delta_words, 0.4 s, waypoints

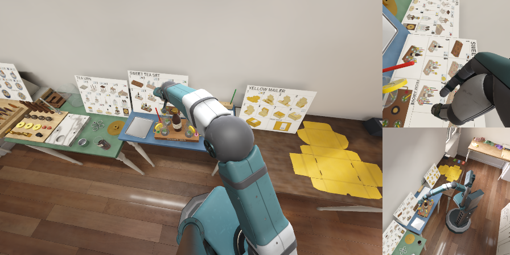R -155 549 548, 17 90 40, -84 -8 54, 6, tips 15 32 124, 16 63 126, 7 43 73. Base. Head 44 57. Camera 792, 0 84 54, 100 0 0

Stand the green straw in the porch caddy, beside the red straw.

R right 145 down 10 away 47 tipaway 1 cw 10 tipright 2t500500500i500499500m499501502
